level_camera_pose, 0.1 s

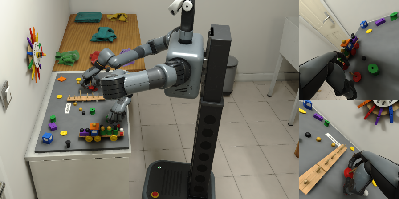R -319 1021 1643, -1 100 1, -98 0 -20, 16, tips 16 24 108, 26 67 109, 6 45 64, -14 42 56. L -135 1016 1323, 0 100 0, 49 0 87, 29, tips 17 -15 108, 27 -78 109, 6 -44 75, -13 -40 67. Base. Camera 1073, 1 55 83, 100 -3 0
R420755661499600501402500480016t500500500i500500500m500500500r500500500 L466754581500600500549500587029t500500500i500500500m500500500r500500500 B500500500

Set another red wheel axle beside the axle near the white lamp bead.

R421761661500600500402500479000t502509496i499490495 L466754581500600500549500587030
